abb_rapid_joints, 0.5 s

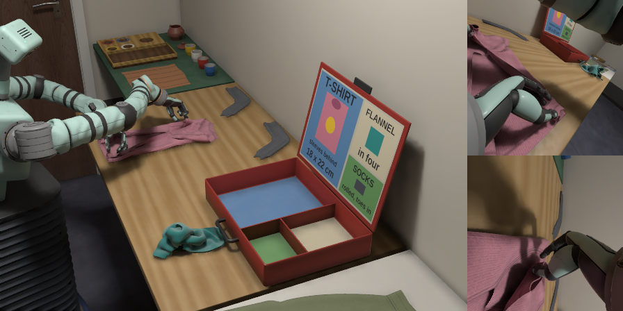R joints 101 16 -75 48 62 -90 61, 736 -34 815, 15 -57 -81, 97 26 0, 11, tips 14 22 105, 14 55 106, 5 37 59. L joints 70 51 -65 110 -80 32 -150, 438 -45 809, -61 -69 -38, -78 60 17, 21, tips 13 -23 105, 18 -57 106, 3 -56 105. Torso joints 121. Base. Camera -330 -1801 1882, 51 69 -51, 80 -60 -2
T_ROB_R: MoveAbsJ [101.4,15.8,-74.5,48.0,62.2,-90.4,61.2], vmax, fine, tool0;
T_ROB_R: g_MoveTo 11.2;
T_ROB_R: Set_thumb [14.2,21.9,104.8];
T_ROB_R: Set_index [13.7,54.5,106.1];
T_ROB_R: Set_middle [5.1,36.9,59.3];
T_ROB_L: MoveAbsJ [69.9,51.1,-65.1,109.6,-79.6,32.0,-150.1], vmax, fine, tool0;
T_ROB_L: g_MoveTo 20.7;
T_ROB_L: Set_thumb [12.6,-23.3,104.7];
T_ROB_L: Set_index [18.2,-56.8,106.3];
T_ROB_L: Set_middle [2.9,-56.5,105.3];
Set_torso [120.6];
Set_base [0.0,0.0,0.0];

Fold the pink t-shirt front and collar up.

T_ROB_R: g_MoveTo 29.2;
T_ROB_R: Set_thumb [12.7,10.0,104.6];
T_ROB_R: Set_index [12.6,68.3,105.4];
T_ROB_R: Set_middle [5.1,36.7,62.2];
T_ROB_L: MoveAbsJ [69.9,51.2,-65.0,109.6,-79.5,32.1,-150.3], vmax, fine, tool0;
T_ROB_L: g_MoveTo 45.9;
T_ROB_L: Set_thumb [12.5,-10.3,104.7];
T_ROB_L: Set_index [18.0,-68.1,105.7];
T_ROB_L: Set_middle [3.7,-69.1,105.4];
